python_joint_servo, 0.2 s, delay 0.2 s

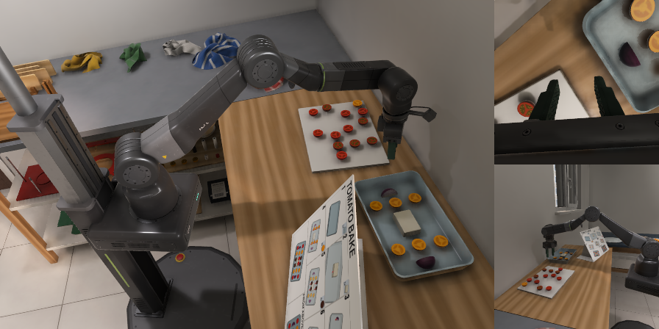R joints -19 67 35 -3 74 35, 778 167 100, 7 -2 -100, -27 -96 0, 44. Torso joints 531. Base. Camera 540 -705 938, -17 69 -71, 99 11 -13
arm.servo_j([-0.329, 1.165, 0.619, -0.045, 1.295, 0.612])
arm.gripper.move(0.044)
torso.move(0.531)
base.move(0.000, 0.000, 0.000)

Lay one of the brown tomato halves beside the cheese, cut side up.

arm.servo_j([-0.446, 1.206, 0.563, -0.004, 1.366, 0.742])
